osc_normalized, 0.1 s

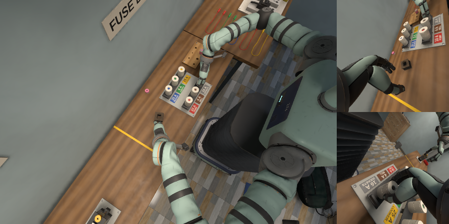R 420 -68 76, 0 -1 -100, -23 97 -1, 28, tips 13 19 104, 19 60 105, 3 60 105. L 450 301 152, 0 0 -100, -76 65 0, 46, tips 13 -10 104, 18 -69 105, 4 -69 105. Base. Camera 370 397 860, 14 -27 -95, -86 -51 2

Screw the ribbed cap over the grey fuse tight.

[-0.002, 0.004, 0.000, -0.002, 0.006, -0.328, 0.66, 0.000, 0.000, 0.000, 0.000, 0.000, 0.000, 0.000, 0.000, 0.000, 0.000, 0.000, 0.000, 0.000, 0.000, 0.000, -0.14, 0.000, 0.000, 0.000, 0.000, 0.000, 0.000, 0.000, 0.000, 0.000, 0.000, 0.000, 0.000]
